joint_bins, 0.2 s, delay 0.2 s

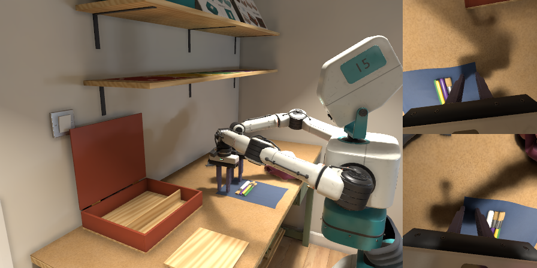R joints 107 20 -114 65 112 -81 -51, 577 -155 14, -1 0 -100, -100 -1 1, 32. L joints 101 -8 -110 38 114 -86 -46, 579 -17 15, 0 0 -100, 100 1 0, 33. Torso joints 211. Base. Camera 30 1109 596, 49 -83 -25, -86 -51 -1

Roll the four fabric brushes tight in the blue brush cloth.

127 128 128 127 128 128 128 63 127 128 128 127 127 129 128 59 128 128 128 128
